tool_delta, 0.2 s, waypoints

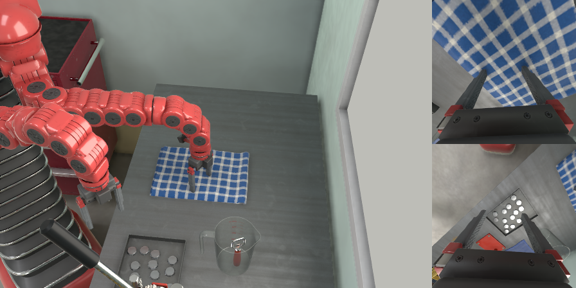R -283 954 678, 0 100 0, 78 0 63, 80. L -42 1167 976, 0 100 0, 59 0 81, 80. Camera 1184, 1 71 70, 100 -1 0

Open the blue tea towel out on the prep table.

R499500500500500500500 L500500500
